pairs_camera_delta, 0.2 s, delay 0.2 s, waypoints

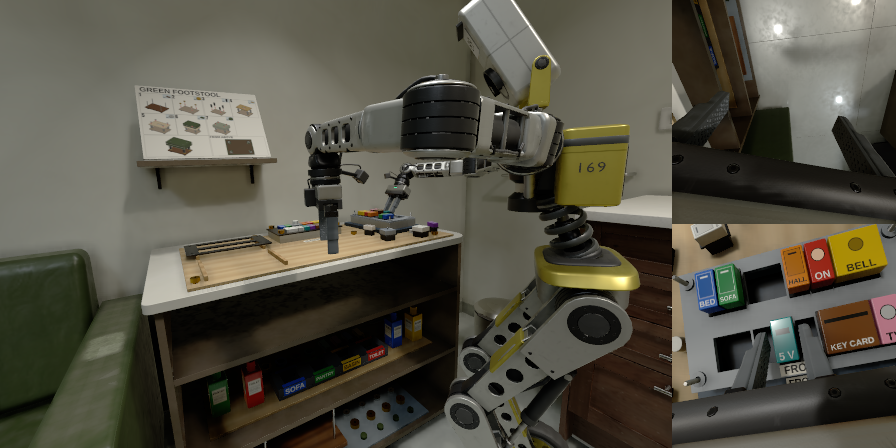R 243 -64 1365, -44 88 -16, -54 -12 83, 32. L -16 36 639, 4 98 18, 18 17 -97, 110. Base. Camera 1075, -4 -98 -18

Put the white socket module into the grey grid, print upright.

R: position x=+9 y=-26 z=-25 rotation rx=+1.9 ry=+8.4 rz=-1.2 | L: position x=+0 y=+0 z=+0 rotation rx=-0.1 ry=+0.3 rz=+0.2
